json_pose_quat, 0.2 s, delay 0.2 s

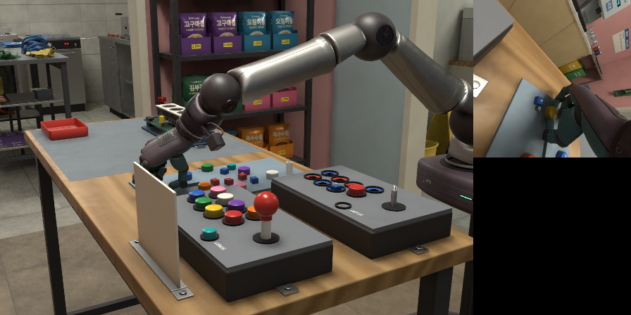R 790 -86 1, -5 -34 -94, 99 -15 0, 14, tips 17 26 107, 17 67 108, 7 44 74, -9 40 65, -21 39 59. Camera 1038 922 363, -36 -89 -28, -92 38 -1
{"arm": {"position": [0.790, -0.086, 0.001], "rotation": [0.113, 0.747, 0.642, -0.132], "gripper": 0.014, "thumb": [0.017, 0.026, 0.107], "index": [0.017, 0.067, 0.108], "middle": [0.007, 0.044, 0.074], "ring": [-0.009, 0.040, 0.065], "little": [-0.021, 0.039, 0.059]}}

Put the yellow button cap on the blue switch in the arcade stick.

{"arm": {"position": [0.786, -0.083, 0.012], "gripper": 0.000, "thumb": [0.017, 0.030, 0.105], "index": [0.018, 0.059, 0.106], "middle": [0.007, 0.044, 0.071], "ring": [-0.010, 0.040, 0.062], "little": [-0.020, 0.039, 0.056]}}
